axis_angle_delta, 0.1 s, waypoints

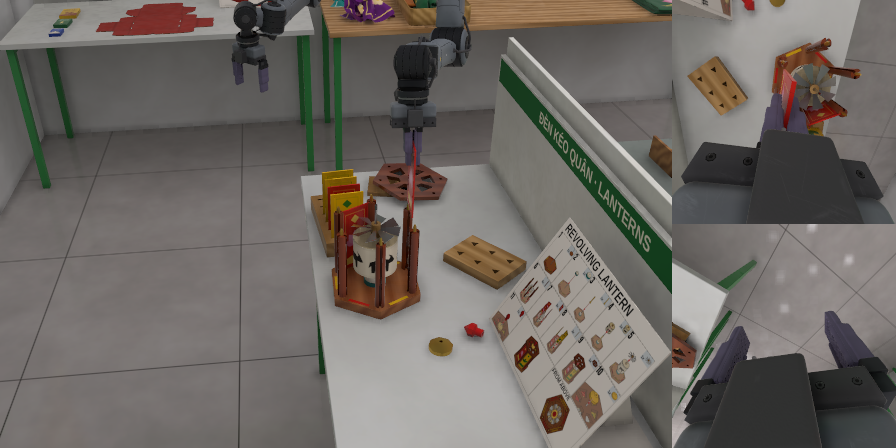R 260 -293 268, 0 0 -100, 0 -100 0, 94. L 516 463 350, 20 17 -97, 66 -75 0, 8. Base. Camera 1708 1228 1080, -65 -54 -54, -63 78 -2

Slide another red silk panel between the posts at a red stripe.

right position: 0.0 -0.1 0.0
left position: 0.2 0.6 -0.2; rotation: 0.03 -0.05 1.00 1.3; gripper: 0.7
base: -0.1 0.0 0.0
